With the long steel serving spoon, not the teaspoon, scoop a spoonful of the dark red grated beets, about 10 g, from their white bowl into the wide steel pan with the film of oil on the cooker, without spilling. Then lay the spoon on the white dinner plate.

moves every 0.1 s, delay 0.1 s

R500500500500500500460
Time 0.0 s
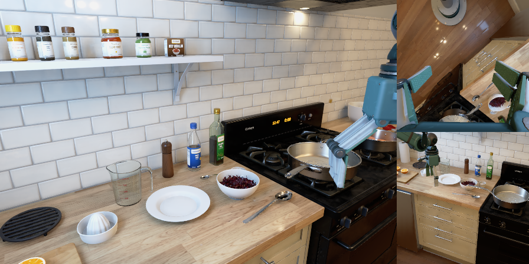C518 R593566364500600500402500520164e619409231

R499502503500501500460
R496505508500502500460
R492510517500504500500
R489515526500506500500
R485520535500509500460
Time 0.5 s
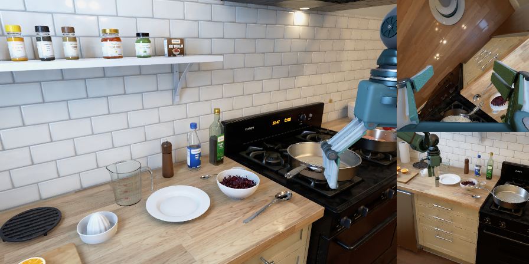C518 R590570371500600500404500526138e616410241

R483522539500510500460
R483523541500510500460
R483523541501510501460
R482524541501510501460
R483523541501510501460
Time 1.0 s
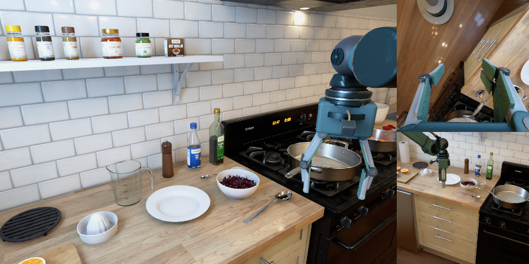C518 R581584394501600499411501545085e609419270

R483523541502510501460
R482523540502510500460
R482523540501511500460
R483524541501510501469
R484523540502510501500
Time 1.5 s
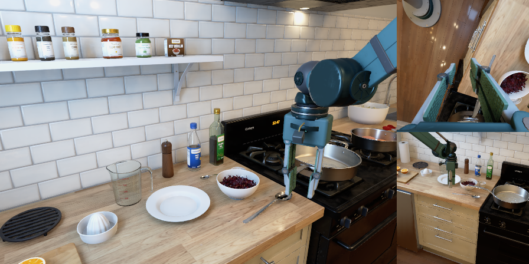C518 R572596415501600498421502561035e603429289

R484523539502510501500
R485523537502509501500
R486523535502508501500
R487524533501508500500
R490525531501507500500
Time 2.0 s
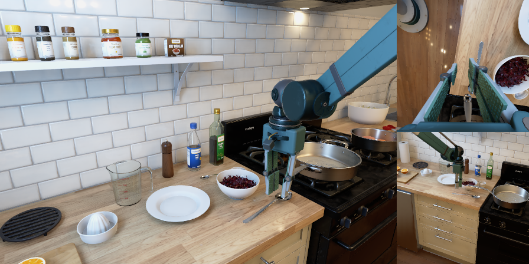C518 R563611437501600498434502575033e596447313

R492527527502506501500
R494528523502505501500
R496528520
R498526516501502500500
R499519511501502500500
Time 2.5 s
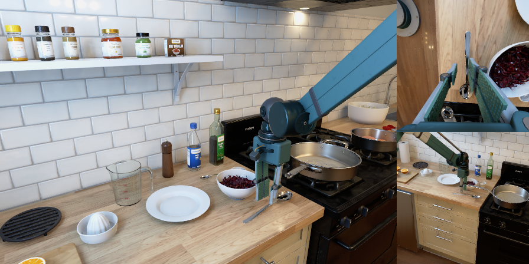C518 R560625449500600499440501580033e593459324

R499513507
R500506503501501501500
hold
hold
R500500500
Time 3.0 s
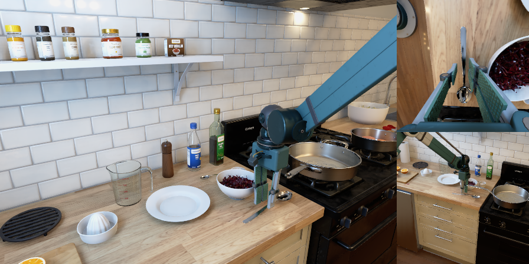C518 R560630452500600500442500581033e593464328

hold
R500501501
R500503501
R500505501
R499505501
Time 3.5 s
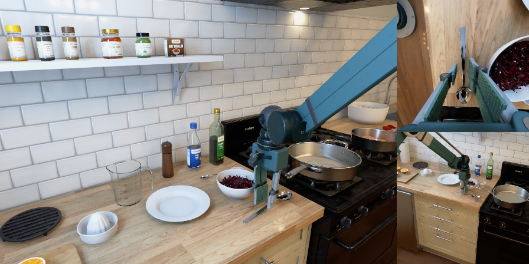C518 R560631452500600500442500581033e593465329

R499505501
R500505501
R500505501
R500506500
R500506500
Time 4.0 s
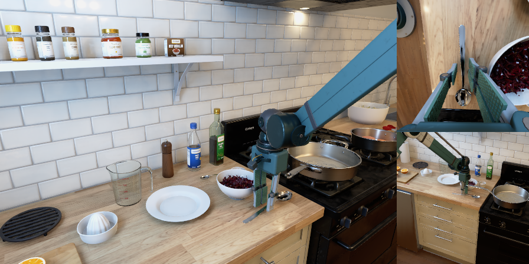C518 R560634453500600500442500581033e592467330

R500505500
R500505500
R500505500
R500505500
R500505500
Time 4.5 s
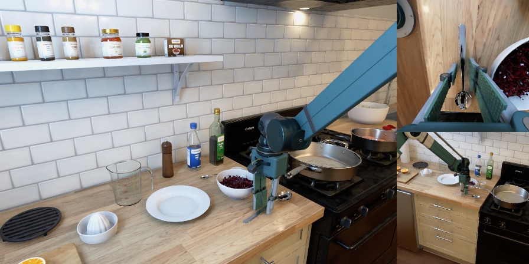C518 R560638453500600500442500581033e592469332

R500505500
R500500500
hold
hold
hold
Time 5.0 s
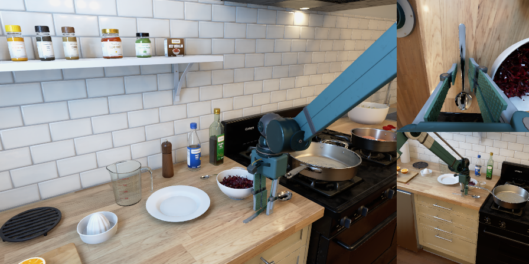C518 R560638453500600500442500581033e592469332

hold
hold
R500500500500500500490
R500500500500500500490
R500500500500500500467
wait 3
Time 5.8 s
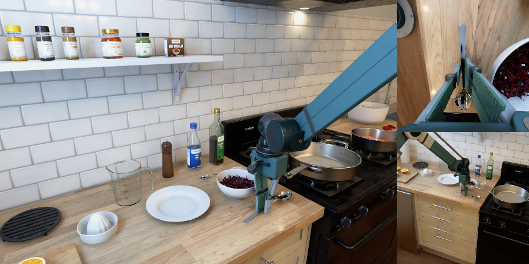C518 R560638453500600500442500581012e592469332

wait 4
R500499500
R500497500
R500492500
R500487500
R500479500
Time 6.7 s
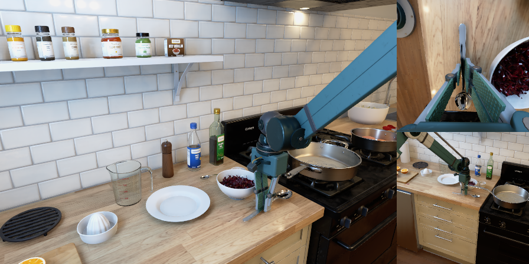C518 R560635453500600500442500581012e592468331

R500472500
R500468500
R500468500
R500474500
R500481500
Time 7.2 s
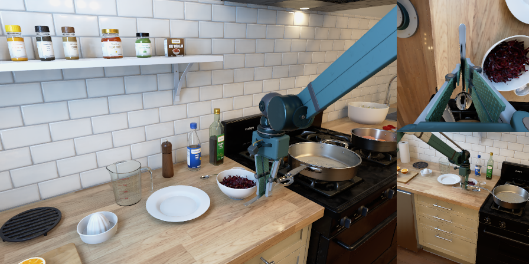C518 R560619453500600500442500581012e594460325

R500490500
R500496500
hold
hold
hold
R497496500499501501500
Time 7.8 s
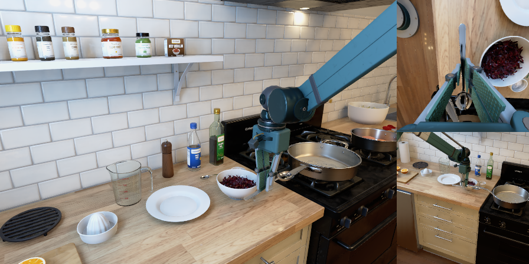C518 R560615453500600500442500581012e594457323

R492492501497501503500
R485486502495501507500
R480481502492502510500
R477477503490502513500
R475475505490502515500
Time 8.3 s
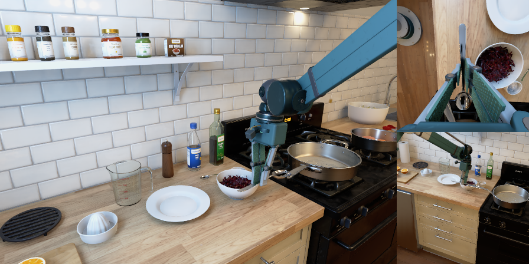C518 R552608454488599490444502583012e595460325

R476475506490503516500
R477475505490503516500
R478476506489503516500
R479478508489503517500
R481480509490502517500
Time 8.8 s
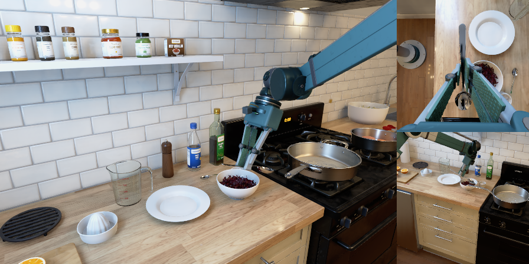C518 R541595457464590475447503585012e598466331

R482481509490502517500
R483483509490503517500
R485486510490503517500
R486488510490503517500
R487490510490503517500
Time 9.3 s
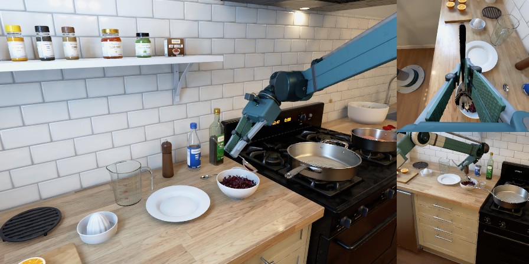C518 R530584462437567461450503587012e602483343

R488492510490503517500
R489495511490503517500
R490498511490503517500
R491499510491502517500
R491501509491502516500
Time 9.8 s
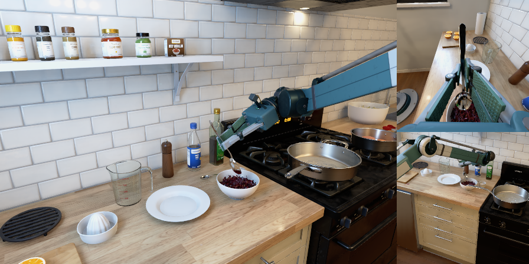C518 R524581468420541456453503588012e604498351

R493502509492503515500
R496502507494502512500
R498502504496501507500
R498502502498501503500
hold
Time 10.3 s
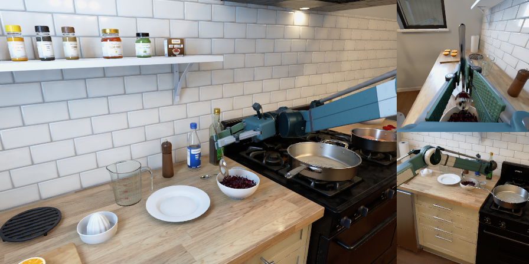C518 R521582472412516455455503589012e605514357

hold
R504507501499500502500
R507514503498500505500
R507520504497500505500
R504522502498499504500
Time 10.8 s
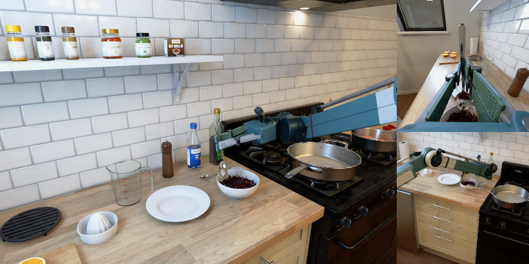C518 R523586473411510455455503589012e607522359

R502521501
R502518501500500500500
R501514500501500498500
R500512500502500496500
R499512499502500495500
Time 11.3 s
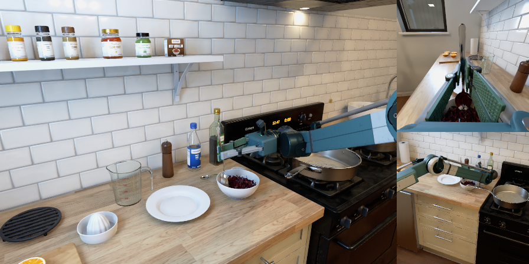C518 R524595473411507455455503589012e607530361

R499511500502500495500
R499510500503500495500
R499509499503500495500
R498508499503500494500
R496507499503500494500
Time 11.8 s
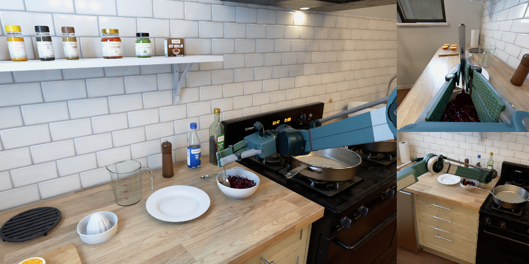C518 R524601473412517455455503589012e606527360

R496506498503500493500
R496506498504501493500
R497506498505500492500
R497505498505500491500
R496506499504500491500
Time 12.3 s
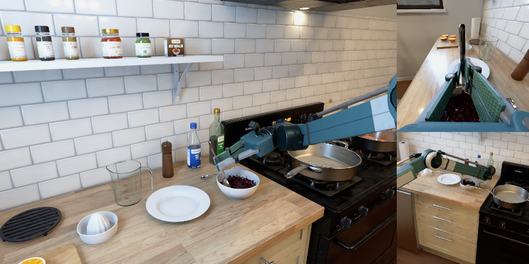C518 R522604472415531457455503589012e604520358

R497506499505500491500
R497507499505500491500
R497507499504501491500
R498507500504501491500
R499507500504500492500
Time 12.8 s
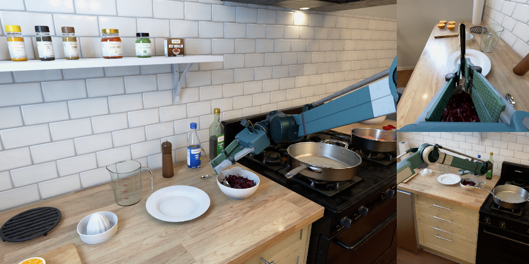C518 R519607471422548460456503590012e601510355

R499506499504500492500
R499506499504500492500
R499506500505500492500
R498506500504500492500
R498505499504500492500
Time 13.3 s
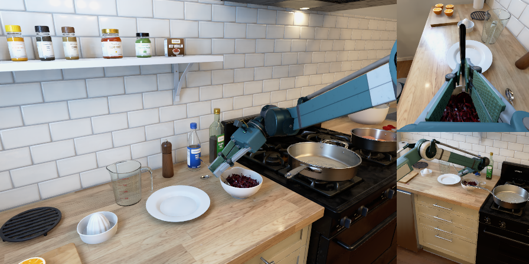C518 R518610470430561464456503590012e597504352

R499505500505501492500
R500505499505500492500
R499505499505500491500
R498505500504500491500
R499505499504500491500
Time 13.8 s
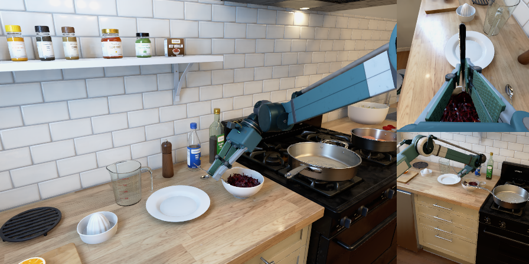C518 R517613470439573469457503590012e594498349

R499504499505500491500
R499502499505500492500
R498501499504500492500
R499499500504500492500
R498499499504500492500
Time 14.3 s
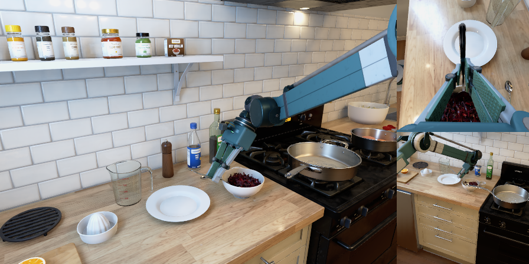C518 R516615469451583474457503590012e589492345

R499499499505500492500
R497498498506500488500
R495496497508500485500
R494493497509500483500
R494490497510500482500
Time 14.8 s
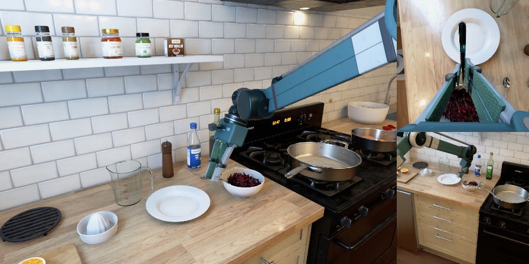C518 R514614468467593482458503591012e583485340

R495488497510500482500
R495487497509500483500
R496490498507500487500
R497494499505500491500
R499497500
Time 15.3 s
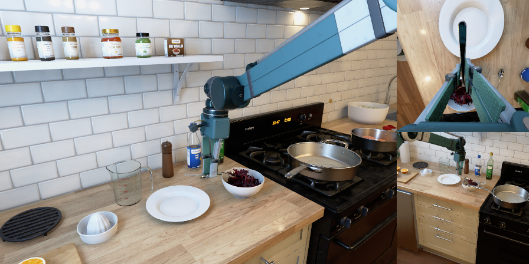C518 R512609467497600497459501591011e573477331

hold
hold
hold
R500500500
hold
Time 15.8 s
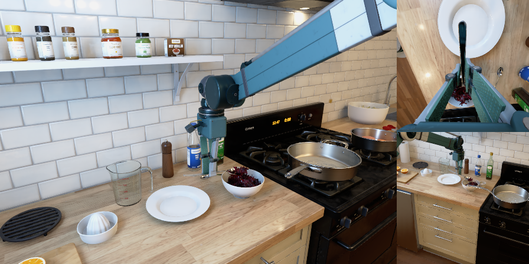C518 R512608467500600499459501591011e572477330

hold
hold
hold
R500499500501500497500
R501498500502500494500
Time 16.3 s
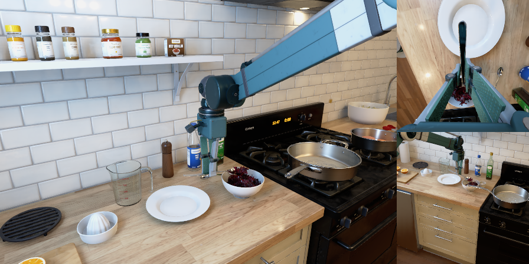C518 R512608467500600499459501591011e572477330

R501497500504500490500
R502497501506500487500
R502497502506500486500
R504498502506500487500
R503498502504500489500
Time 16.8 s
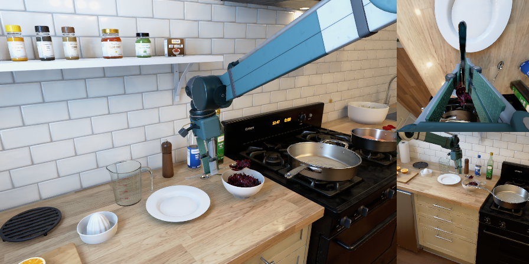C518 R513606468520598507459502591011e565478328

R502498501503500492500
hold
hold
hold
hold
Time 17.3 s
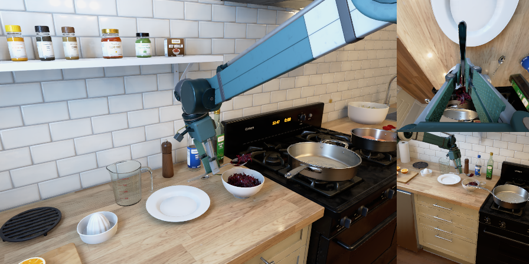C518 R514606468529595510459503591011e562479328

hold
hold
R503498502
R508497505500501500500
R514495508500503500500
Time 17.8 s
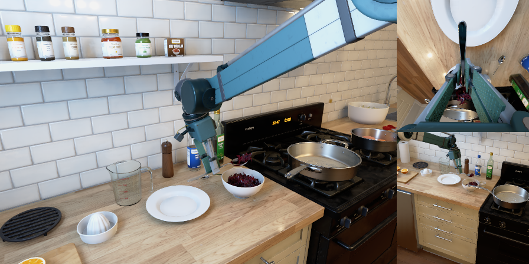C518 R514606469529595510459503591011e563479328

R520492512500504500500
R528490516500506500500
R534489520500507500500
R537491521501507500500
R539493522501508500500
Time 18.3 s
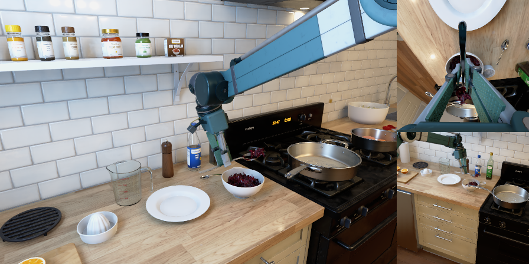C518 R527601476529596506468503595011e569481332

R540495523500508501500
R541496525500508501500
R542498525501508501500
R542499525501508501500
R544499525501508501500
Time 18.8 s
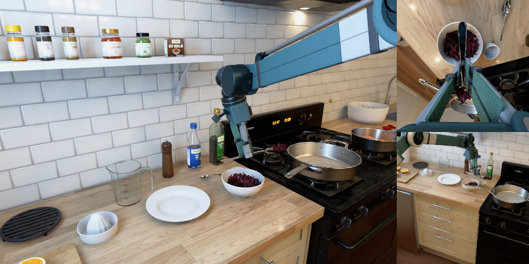C518 R550599489527596501484503599011e580487340

R544499525501508501500
R544499524501508501500
R544498525501508501500
R546497525501508504500
R544495524501508507500
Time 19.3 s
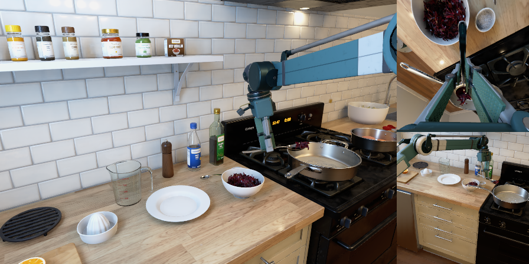C518 R575598502523597496500504600011e592499349

R538492521502508511500
R530490517502507515500
R522487511502505517500
R515488506503503518500
R512488503503502518500
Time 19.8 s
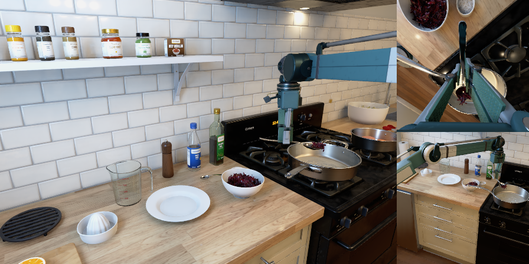C518 R595592513496600496514504599011e612504354

R512487502503502518500
R513488501502502519500
R515488499502502519500
R517489500502502519500
R517489499502502518500
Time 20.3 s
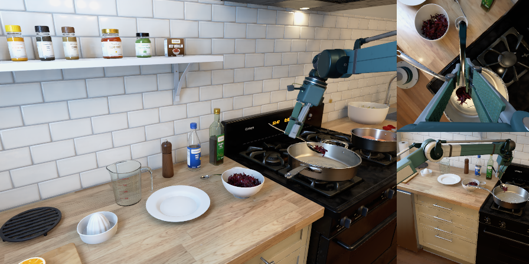C518 R603587513466594502516504599011e625497351

R519490499503501518500
R520491498503501519500
R522492497502501519500
R522493496502501518500
R523494496503501518500
